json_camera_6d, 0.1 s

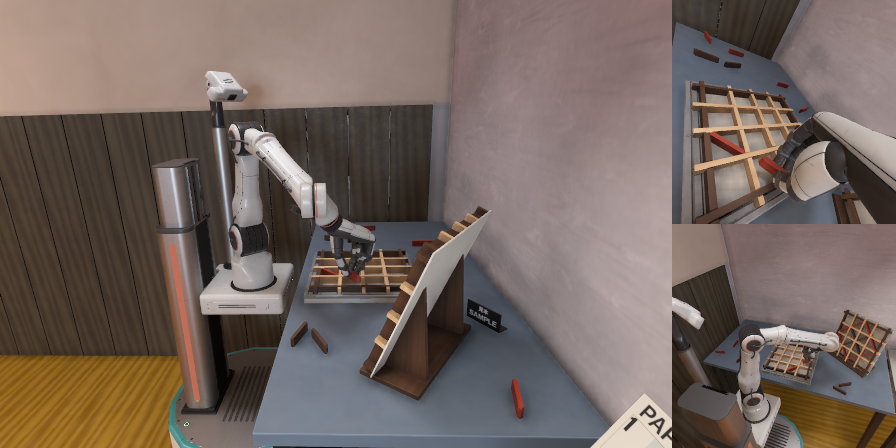R 43 139 1138, 5 93 36, 76 -27 60, 5, tips 21 53 176, 33 80 178, 9 79 178, -15 60 80, -31 60 72. Base. Camera 554, -3 -96 -29
{"arm": {"position": [0.043, 0.139, 1.138], "rotation": [-0.654, -0.244, 0.716, 0.755, -0.268, 0.598], "gripper": 0.005, "thumb": [0.021, 0.053, 0.176], "index": [0.033, 0.080, 0.178], "middle": [0.009, 0.079, 0.178], "ring": [-0.015, 0.060, 0.080], "little": [-0.031, 0.060, 0.072]}, "base": [0.000, 0.000, 0.000]}

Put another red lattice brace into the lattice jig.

{"arm": {"position": [0.047, 0.143, 1.161], "rotation": [-0.677, -0.250, 0.692, 0.735, -0.281, 0.618], "gripper": 0.000, "thumb": [0.023, 0.071, 0.170], "index": [0.032, 0.072, 0.175], "middle": [0.008, 0.070, 0.174], "ring": [-0.015, 0.061, 0.079], "little": [-0.030, 0.059, 0.072]}, "base": [0.000, 0.000, 0.000]}
